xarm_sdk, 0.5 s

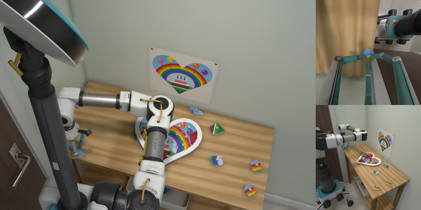R 360 158 52, 0 0 -100, -86 50 0, 22, tips 0 -17 200, 15 9 199, -15 9 199. Base. Camera -310 -299 1472, 56 9 -82, 19 -98 2
arm.set_servo_cartesian([360.2, 157.6, 51.5, -179.9, 0.1, -120.3])
arm.set_gripper_position(107)
arm.move_thumb(0.0, -17.2, 199.8)
arm.move_index(15.4, 8.9, 199.4)
arm.move_middle(-15.1, 8.6, 199.4)
base.move(0.0, 0.0, 0.0)

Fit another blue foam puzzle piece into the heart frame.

arm.set_servo_cartesian([359.6, 158.8, 24.9, -180.0, 0.1, -120.4])
arm.set_gripper_position(24)
arm.move_thumb(0.0, -9.0, 198.1)
arm.move_index(9.3, 5.0, 197.3)
arm.move_middle(-9.1, 4.9, 197.4)
base.move(0.0, -0.1, 0.0)
